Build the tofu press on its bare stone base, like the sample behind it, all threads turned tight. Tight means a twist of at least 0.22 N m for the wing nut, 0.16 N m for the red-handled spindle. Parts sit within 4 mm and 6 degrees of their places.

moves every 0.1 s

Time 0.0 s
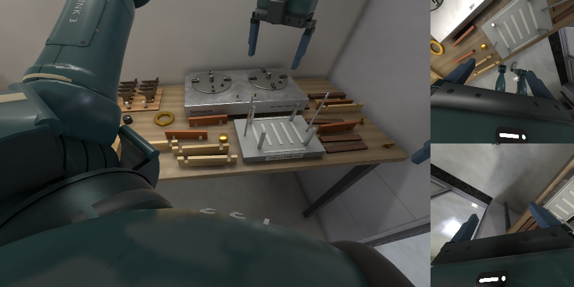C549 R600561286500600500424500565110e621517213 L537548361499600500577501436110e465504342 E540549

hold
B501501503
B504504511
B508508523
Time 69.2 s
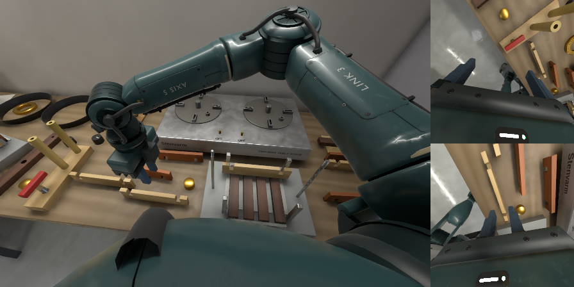C548 R456599307500600499519501598027e527526326 L366574299500600500580501560110e369524224 E482548

R489539496500495501500
R497529499500498501500
R500518500
R500509501
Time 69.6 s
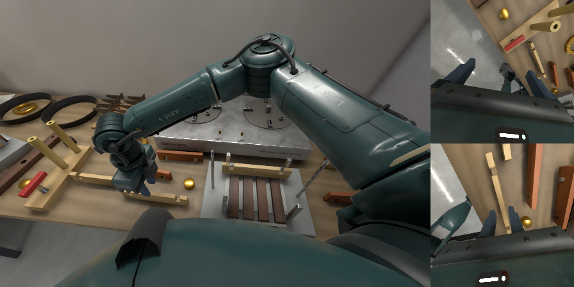C548 R453611306500600499514501599027e523533325 L366574299500600500580501560110e368524224 E482548

R500504500
hold
R501500500
hold
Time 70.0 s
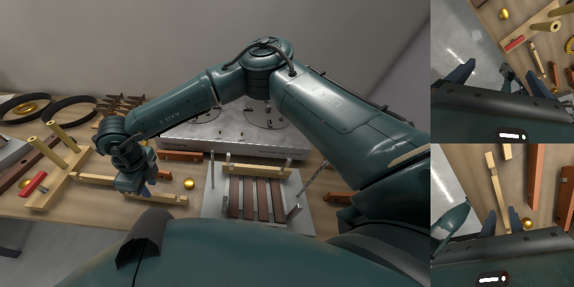C548 R453612306500600499514501599027e523534326 L366574299500600500580501560110e369524224 E482548

hold
R500505500
R500512500501499500500
R500521499
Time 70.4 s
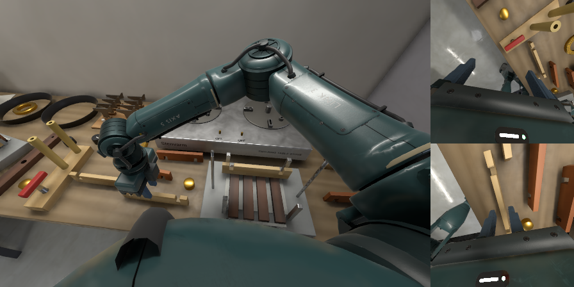C548 R453615306500600500514500599027e523535326 L366574299500600500580501560110e368524224 E482548

R500526499
R501523500
R500515500
R500507500
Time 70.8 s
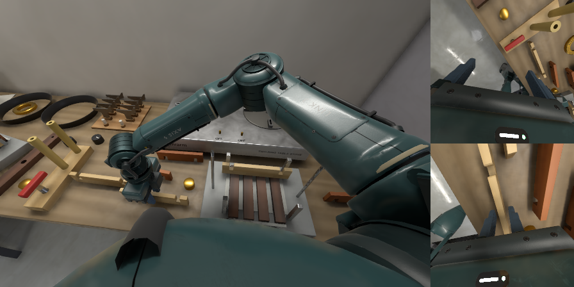C548 R453624306500600500513500599027e521540325 L366574299500600500580501560110e368523224 E482548

hold
hold
R500500500500500500473
hold
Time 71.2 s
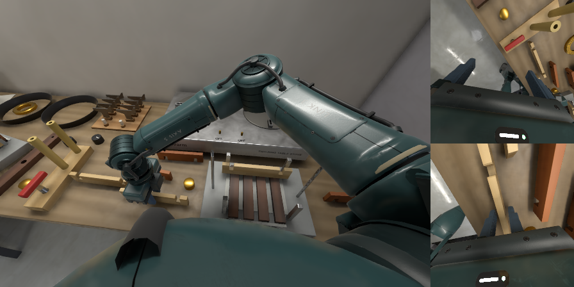C548 R453624306500600500513500599021e521541325 L366574299500600500580501560110e368523224 E482548

hold
hold
hold
hold
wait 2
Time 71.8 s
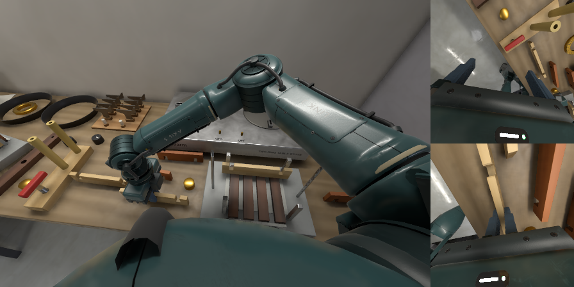C548 R453624306500600500513500599011e521541325 L366574299500600500580501560110e368523224 E482548

R500494500
R501486500
R503473500500498500500
R508463499500496500500
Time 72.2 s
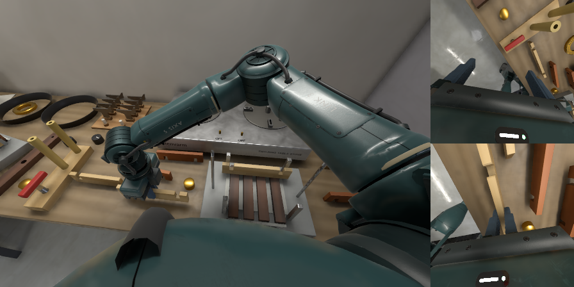C548 R454616306499600500511500599011e523537326 L366574299500600500580501560110e369524224 E482548

R517457498500493500500
R528457496500490499500
R538463495499489499500
R545471494499489499500e541476506
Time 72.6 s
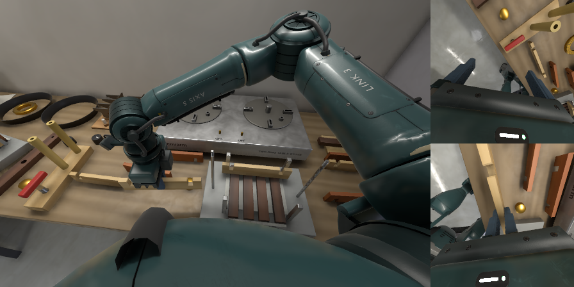C548 R467599305500600500497500600011e534526329 L366574299500600500580500560110e369524224 E482548

R550476493500489500500
R551479493500489499500
R551479493499489499500
R551480493499489499500
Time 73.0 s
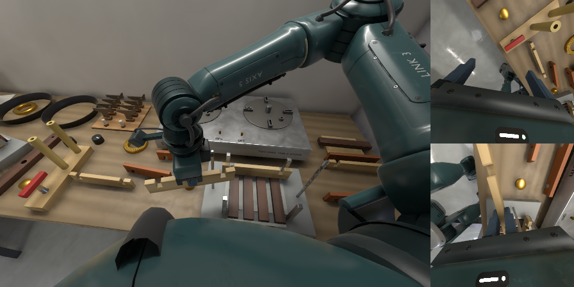C548 R489590302499600500481499598011e555519329 L366574299500600500580500560110e369524224 E482548

R547481493499490499500
R541484494500492499500
R529489496500494500500
R518494498500496500500
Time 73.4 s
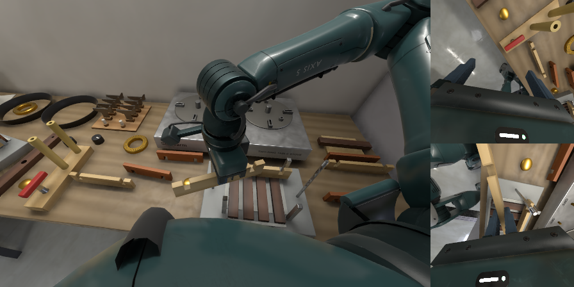C548 R504584300499600501470499595011e573517326 L366574299500600500580501560110e368524224 E482548

R508497499
hold
hold
hold
B500500499
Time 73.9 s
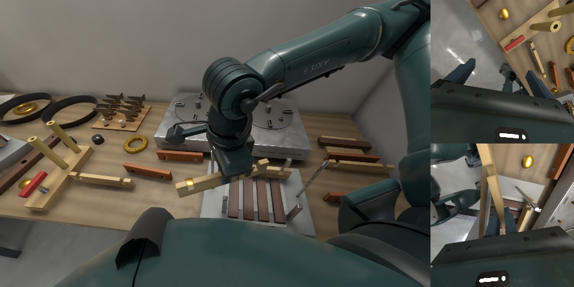C548 R505584300500600501469499595011e575517325 L366574299500600500580501560110e369524224 E482548

B501501491
B502503477
B503505461
B504506448
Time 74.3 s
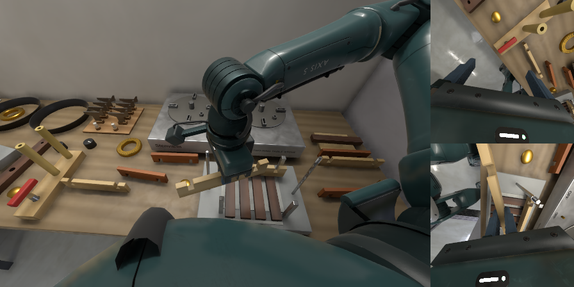C548 R505584300500600501469499595011e575517326 L366574299500600500580500560110e369524224 E482548

B505507437
B505508431
B505508429
B505508432
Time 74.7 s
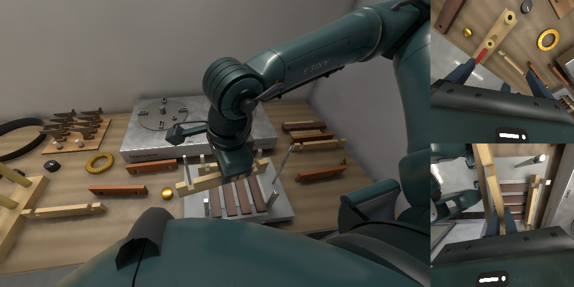C548 R505584300500600501470499595011e575517325 L367574299500600499580501560110e369524224 E482548

B505507440
B504506451
B503504465
B502502480
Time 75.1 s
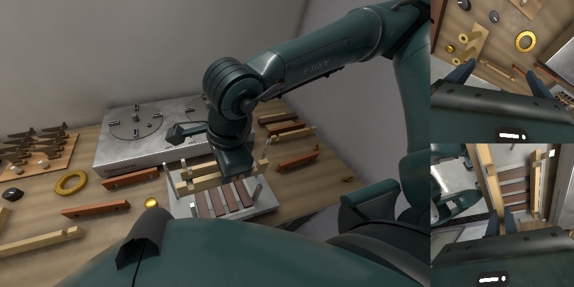C548 R505584300500600501469499595011e575517325 L366574299500600499580501560110e369523224 E482548

hold
hold
hold
hold
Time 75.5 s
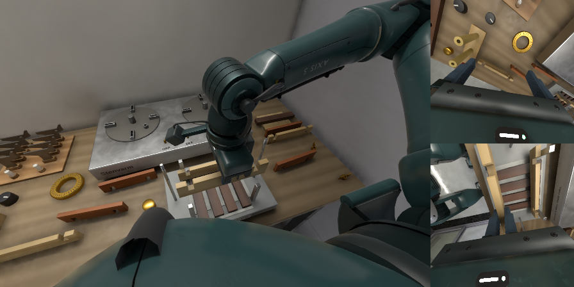C548 R505584300500600501469499595011e575517326 L366574299500600499580501560110e369524224 E482548

hold
R500504501
R500509501
R500518501
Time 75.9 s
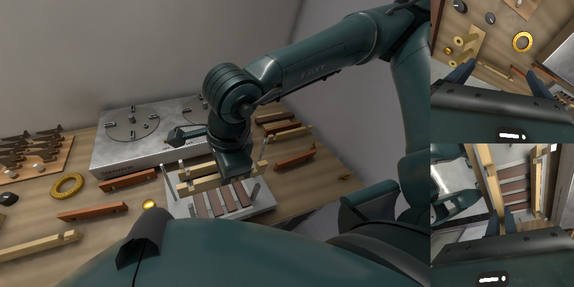C548 R505586300500600501470499595011e575518326 L366574299500600500580501560110e369524224 E482548

R501527501
R501536501
R500541501499501500500
R500539501e492520505
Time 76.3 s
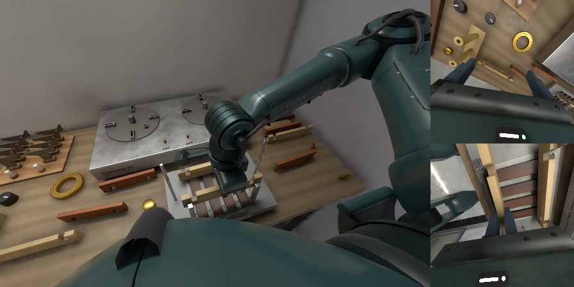C548 R505602301500600499470501596011e573526328 L366574299500600500580501560110e368524224 E482548

R500532500500500500500
R500521500
R500513500
R500506500
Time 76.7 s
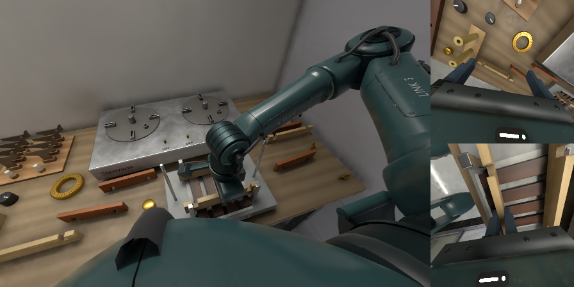C548 R505611301500600500470500595011e571532330 L366574299500600500580501560110e368524224 E482548

R500503500
hold
hold
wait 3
R501500498
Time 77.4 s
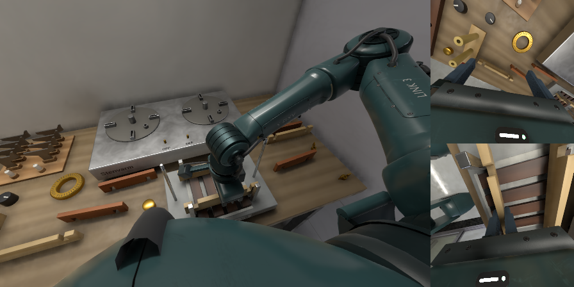C548 R505611301500600500470500595011e571532330 L366574299500600500580501560110e368524224 E482548

R501502497
R501505497
R500506499
R500504500
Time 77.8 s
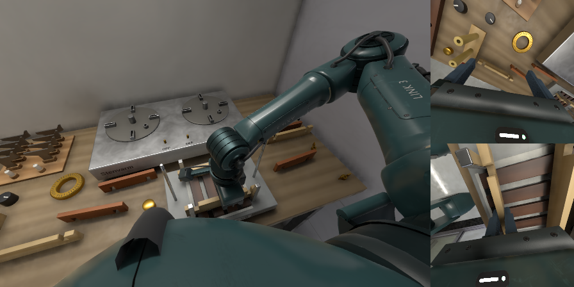C548 R505613300500600500470500595011e570533330 L366574299500600500580501560110e368524224 E482548

hold
hold
R500501500500500500510
R500501500500500500507
hold
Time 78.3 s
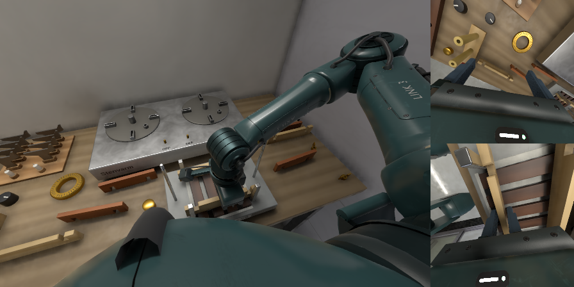C548 R505613300500600500470500595021e570534330 L366574299500600500580501560110e368524224 E482548

hold
R500497500 L501500500500501500460
R500491500 L503501501500503500460
R500481500 L508503503500507500460
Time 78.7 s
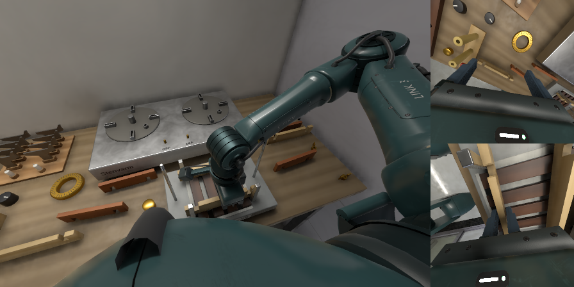C548 R505612300500600500470500595018e571533330 L367574299500600500581501558099e368524224 E482548

R500470500 L513504505500511500460
R500460500 L517505506500514500460
R500452500e510470493 L520506507500517500460
R502449502500503500500e512470490 L522507508500519500460
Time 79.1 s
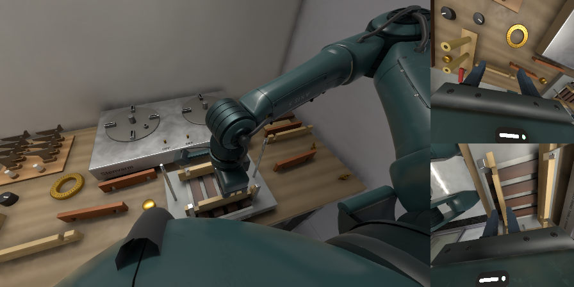C548 R506595300500600500470500595018e574523328 L374577301500600499591501541063e369523226 E482548

R505451505500507500500e516474488 L522507507500519500463
R511458511500512500500 L523506508500519500500
R518466518500516500500 L522506508500518500500
R524475525499518500500 L522507508500518500500
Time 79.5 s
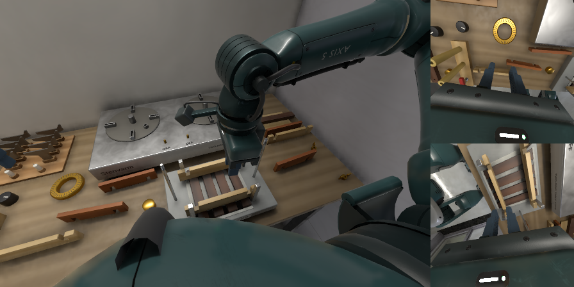C548 R510577304499600501486499599018e584515322 L383579304499600499599501514027e369523231 E482548

R528484529499519499500 L522507508500519500500
R530491531500519499500 L522507507500519499500
R531496531500518499500 L521506507500519499500e504495513
R532497532500518500500 L522506508500519500500
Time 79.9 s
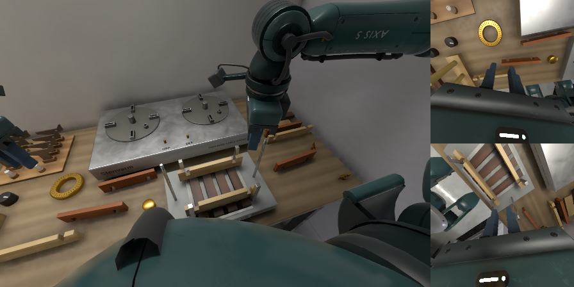C548 R523572317500600499513501599018e598518314 L393582307500600499599500486026e371522236 E482548

R532497533501518500500 L522506508500519500500
R532497532501518500500e521508483 L522507508500518500500
R531497531500518499500e517505485 L521507507500518500500
R531497532500519499500 L522507507500519500500
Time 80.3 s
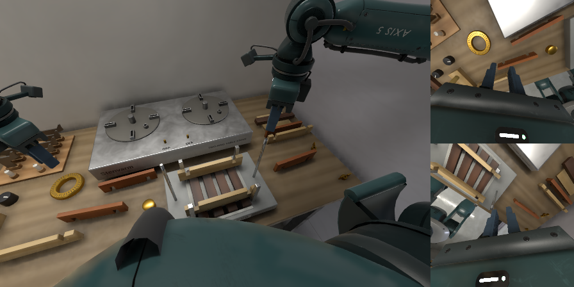C548 R536570331500600500539500592018e608522307 L402585311500600499591500459026e373521242 E482548

R531497532500519499500 L522507508500519500500
R531497532501518500500 L521508508500519500500
R532497532501518500500 L520510507500518500500
R532497532500518500500 L520512507500519500500
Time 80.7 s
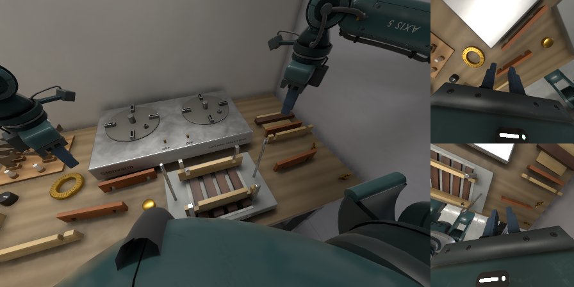C548 R550569345500600500563500578018e612525303 L411589314499600499576500436026e375522249 E482548

R531497532500518499500 L519513507500519499500e507502516
R530497532501518499500 L517516506500519499500e506503514
R531497531501518500500 L514518505500518500500e505504512
R528501528500517500500 L512520504500518500500
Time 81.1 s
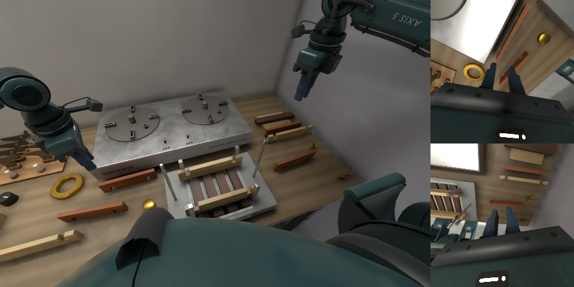C548 R563568358500600500581500558018e613526303 L418596316500600499555499417026e378523256 E482548

R522508522500514500500 L510521504500518500500
R514513515501510499500 L507525502500516500500
R507513507501506499500 L504529501501512500500
R502510502 L502527501501506500500
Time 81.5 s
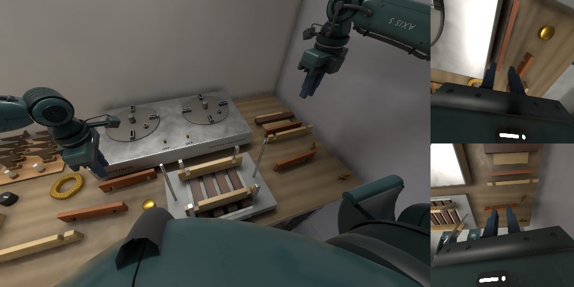C548 R570572365500600500590500544018e613527303 L422606317500600499535499406026e379528260 E482548

R500505501500501500500 L501521500500502500500
L501513500
L500506500
hold
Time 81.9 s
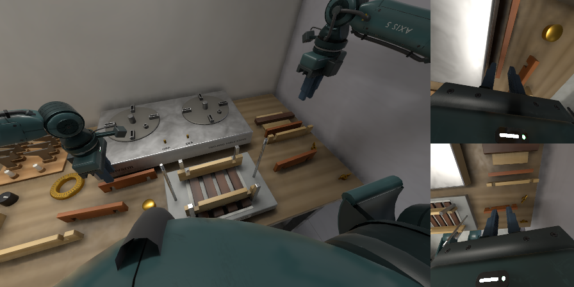C548 R570573365500600500590500544018e613528303 L422612317500600499533499406026e380531261 E482548

hold
L500506500
L500513500
L501523500e502508504
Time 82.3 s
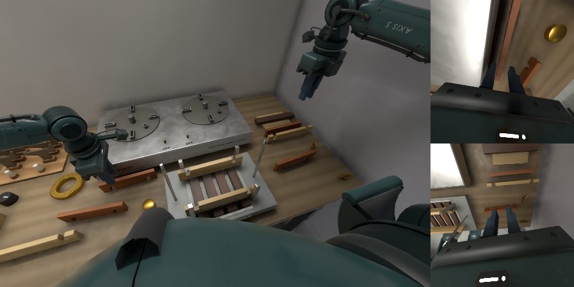C548 R570573365500600500590500544018e613528303 L422616317500600499533499406026e380533262 E482548

Re500497499 L501529500e503510507
L500526500e502510504
L500517500e501507502
L500508500
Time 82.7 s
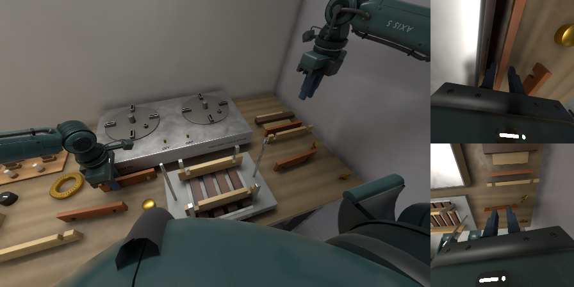C548 R570573365500600500590500544018e613527303 L422625317500600499533499406026e381536264 E482548

hold
hold
L500500500500500500474
hold
hold
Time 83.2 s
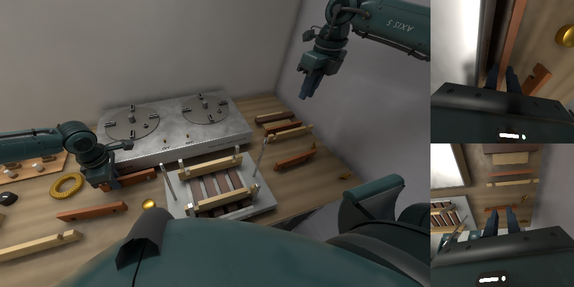C548 R570573365500600500590500544018e613527303 L422625317500600499533499406013e381537264 E482548

hold
hold
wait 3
L500494500
L500487500
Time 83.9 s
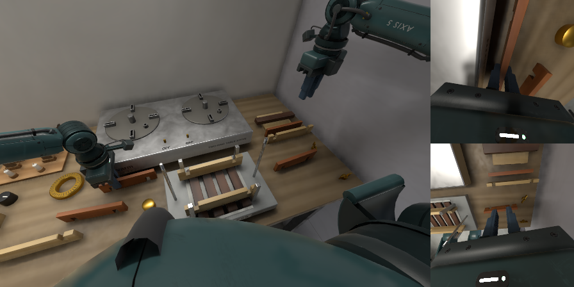C548 R570573365500600500590500544018e613527303 L422624317500600499533499406011e381536264 E482548

L500474500
L501463501500501499500
L504459503500507499500e500480497
L508461505500514500500
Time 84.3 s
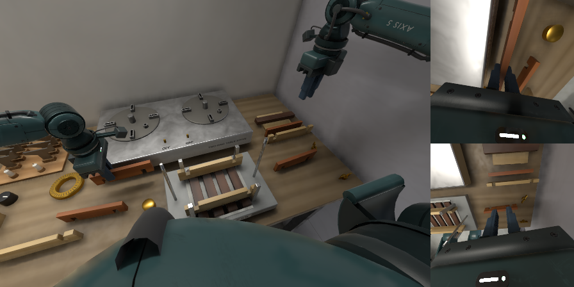C548 R570573365500600500590500544018e613527303 L423611318501600499529499404011e380530261 E482548

L513466509500518500500
L517470511500519500500
L520474514500518500500
L523478516500518500500
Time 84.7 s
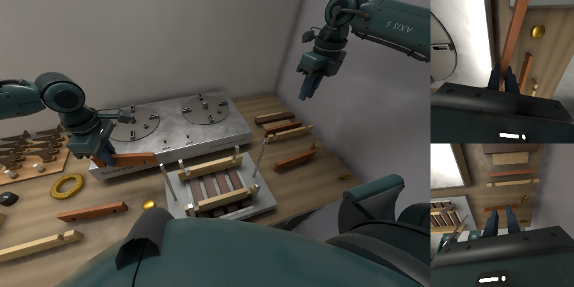C548 R570573365500600500590500544018e613527303 L430598322500600499503499400011e384525265 E482548

L526482518500519500500
L527485519500519500500e522492522
L528486519500519500500
L528486519500519500500
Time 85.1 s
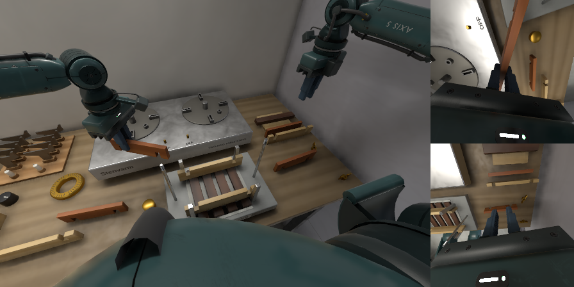C548 R570573365500600500590500544018e613527303 L441591330500600499475499403011e393522274 E482548

L530486515500518500500
L531486511501518500500
L531484503501519500500
L531484495500519500500e516491508
